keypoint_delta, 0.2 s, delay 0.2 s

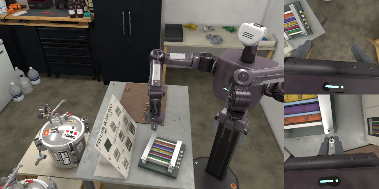R 71 1055 984, 0 100 -1, -92 0 39, 14. L 370 759 666, 0 100 0, 76 0 -65, 110. Base. Camera 1162, 0 62 78, 100 1 0

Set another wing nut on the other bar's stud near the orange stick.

R499491482487500503513500492 L501499502499500499499500499 B500500500
